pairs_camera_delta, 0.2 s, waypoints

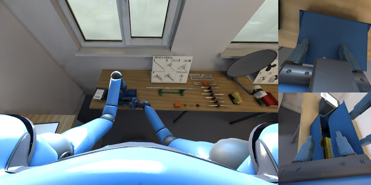R -128 81 865, -82 -11 55, 1 -98 -18, 53. L -164 -16 874, 0 45 89, 100 1 -1, 80. Base. Camera 874, 0 -55 -83

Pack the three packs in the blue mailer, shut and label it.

R: position x=+0 y=+9 z=+8 rotation rx=+0.4 ry=+0.0 rz=+0.4 grip=+1 | L: position x=+0 y=+16 z=+8 rotation rx=-0.6 ry=-0.1 rz=+0.3 | base forward=+0 left=+0 turn_left=+0.0
